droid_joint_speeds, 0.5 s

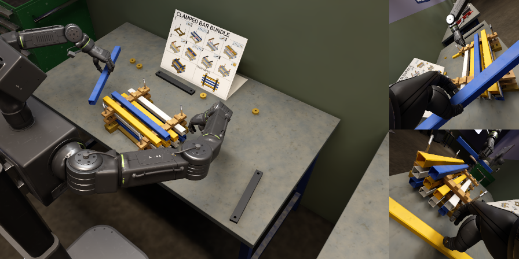R joints 73 38 -90 63 120 -61 -76, 577 -184 86, -1 1 -100, 5 100 1, 33, tips 13 17 104, 20 62 105, 5 63 106, -8 34 55, -18 33 50. L joints 94 67 -99 96 113 -53 -39, 529 278 217, 1 0 -100, -51 86 0, 20, tips 12 -23 104, 20 -55 105, 5 -56 105, -8 -36 47, -18 -36 43. Torso joints 758. Base. Camera -158 -781 1190, 51 42 -75, 62 -79 -2

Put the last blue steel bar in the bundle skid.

[-0.02, -0.04, -0.05, -0.11, 0.08, -0.01, -0.15, 0.59, 0.000, 0.000, 0.000, 0.000, 0.000, 0.000, 0.000, 0.000, 0.000, 0.000, 0.000, 0.000, 0.000, 0.000, 0.000, 0.11, -0.37, -0.21, 0.59, -1.61, 0.18, 2.51, 0.93, 0.000, 0.000, 0.000, 0.000, 0.000, 0.000, 0.000, 0.000, 0.000, 0.000, 0.000, 0.000, 0.000, 0.000, 0.000, -0.005, 0.000, 0.000, 0.000]
